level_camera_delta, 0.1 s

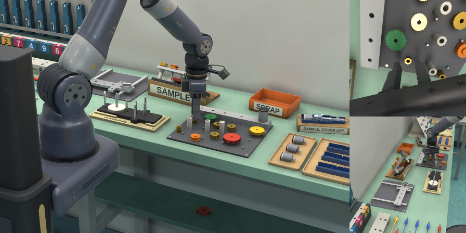R 75 749 1631, 0 100 0, 6 0 -100, 28. Base. Camera 782, 1 42 91, 100 -1 0

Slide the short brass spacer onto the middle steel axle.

R499505501 B500500500
